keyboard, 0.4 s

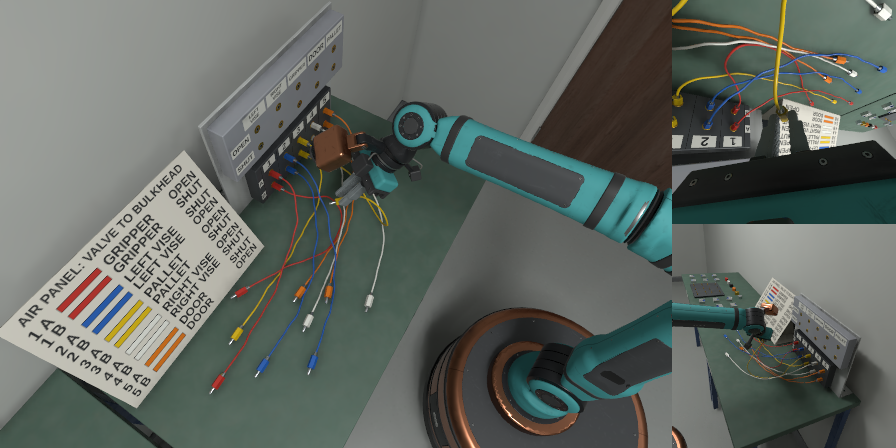R 30 738 484, -61 77 -20, 30 -1 -96, 14. Camera 897, 2 87 49, 100 -2 0

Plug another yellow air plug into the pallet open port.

> d18 r41 w102 e17 x14
